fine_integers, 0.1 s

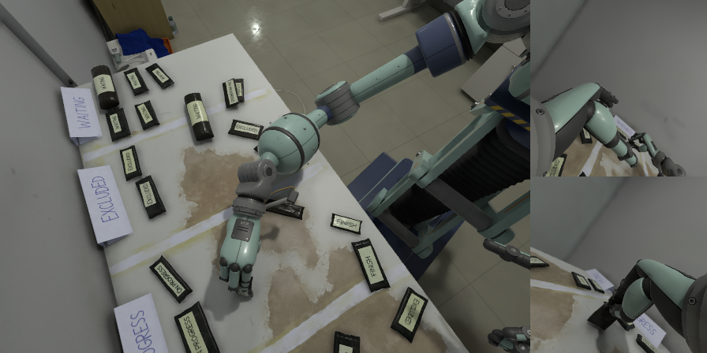R 727 -220 75, 55 40 -73, 59 43 68, 1, tips 15 27 124, 22 44 123, 5 44 124, -10 43 56. L 460 21 230, 48 -86 -17, -87 -44 -20, 96, tips 15 12 123, 21 -106 124, 4 -106 125, -13 -107 122. Camera 691 -189 577, -28 -31 -91, -74 67 0
72698,-22028,7465,12069,23559,9315,137,1450,2736,12367,2173,4379,12338,522,4368,12393,-1010,4300,5592,45975,2073,22959,16632,-12267,15737,9600,1503,1195,12310,2112,-10563,12425,394,-10616,12531,-1257,-10692,12153

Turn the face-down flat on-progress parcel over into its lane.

71828,-22695,5417,12217,23917,8770,0,1646,4549,11839,1979,3758,12057,472,3770,12000,-1007,4263,5594,45972,2075,22967,16630,-12268,15746,9600,1503,1195,12310,2112,-10563,12425,394,-10616,12531,-1257,-10692,12154
